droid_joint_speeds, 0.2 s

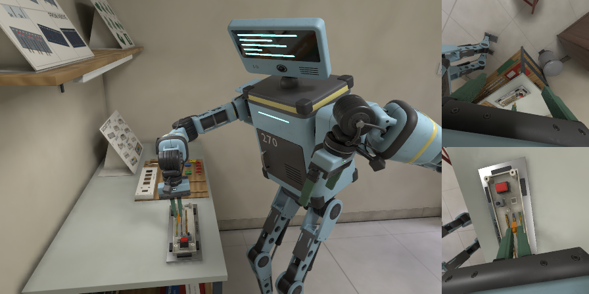R joints 89 20 -80 82 -103 85 -8, 514 -61 98, -5 13 -99, 93 -37 -10, 9. L joints 10 94 34 119 116 -99 -44, 341 401 363, 4 -25 -97, 98 18 0, 110. Torso joints 464. Base. Camera 881 819 715, -49 -79 -35, -85 52 2

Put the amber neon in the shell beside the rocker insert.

[-0.01, -0.51, -0.01, -0.68, -0.03, -0.11, -0.05, 1.00, 0.00, 0.01, 0.00, 0.01, 0.01, 0.01, 0.01, 0.00, 0.000, 0.000, 0.000, 0.00]
